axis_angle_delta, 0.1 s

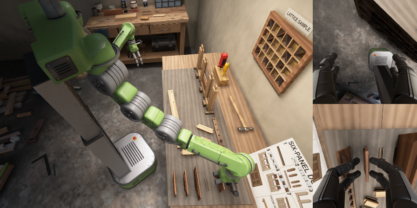R 322 -697 100, -1 1 -100, -82 57 2, 22, tips 19 -19 146, 18 19 147, -18 18 147, -18 -18 147. L 427 314 230, 0 0 -100, 0 -100 0, 126, tips 18 74 147, 18 -74 147, -18 -74 147, -18 74 147. Base. Camera -9 -691 989, 31 54 -78, 81 -58 -8

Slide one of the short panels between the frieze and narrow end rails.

right position: -0.1 0.0 0.0; rotation: -0.49 -0.87 0.07 0.2; gripper: 2.1; thumb: 0.0 0.1 0.0; index: 0.0 -0.1 0.0; middle: 0.0 -0.1 0.0; ring: 0.0 0.1 0.0
left position: -0.1 0.0 0.0
base: 0.0 0.0 0.0
